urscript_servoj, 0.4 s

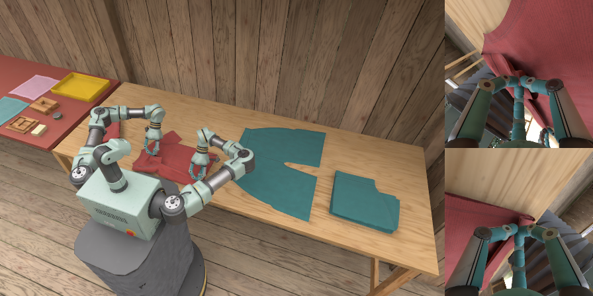R joints 92 34 -99 104 -98 115 31, 358 -150 33, -55 0 -84, -84 1 55, 0, tips 0 -11 143, 4 4 141, -6 4 142. L joints 97 29 -103 88 -98 122 16, 419 155 55, -54 0 -84, 84 0 -54, 2, tips 0 10 143, 7 -4 143, -7 -4 143. Torso joints 243. Base. Camera -402 -613 1226, 62 26 -74, 35 -93 -3
servoj([1.6015, 0.5982, -1.7261, 1.8192, -1.7113, 2.0075, 0.5431]) # right
rq_move(255) # right
set_thumb([0.000, -0.011, 0.143]) # right
set_index([0.004, 0.004, 0.141]) # right
set_middle([-0.006, 0.004, 0.142]) # right
servoj([1.6881, 0.5136, -1.8018, 1.5442, -1.7144, 2.1209, 0.2731]) # left
rq_move(252) # left
set_thumb([0.000, 0.010, 0.143]) # left
set_index([0.007, -0.004, 0.143]) # left
set_middle([-0.007, -0.004, 0.143]) # left
set_torso([0.243])
set_base([0.000, 0.000, 0.0000])

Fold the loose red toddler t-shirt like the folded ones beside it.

servoj([1.5891, 0.5753, -1.7486, 1.7461, -1.7077, 2.0201, 0.4792]) # right
rq_move(224) # right
set_thumb([0.000, 0.010, 0.130]) # right
set_index([-0.017, -0.010, 0.123]) # right
set_middle([0.017, -0.010, 0.122]) # right
servoj([1.6528, 0.4444, -1.8611, 1.3678, -1.7239, 2.1400, 0.1385]) # left
rq_move(222) # left
set_thumb([0.000, -0.010, 0.130]) # left
set_index([-0.018, 0.010, 0.122]) # left
set_middle([0.018, 0.010, 0.121]) # left
set_base([0.000, 0.000, -0.0001])
